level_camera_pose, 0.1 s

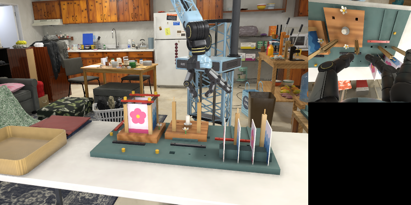R 207 289 1158, 7 100 -2, 97 -7 -25, 32, tips 0 -28 176, 30 125 156, 0 27 178, -30 123 158. Base. Camera 542, -1 27 96, 100 3 0
R552572540507600498597493475032t500500500i500500500m500500500r500500500 B500500500

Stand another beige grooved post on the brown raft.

R558570536507600498597493475032t500500499r500502498
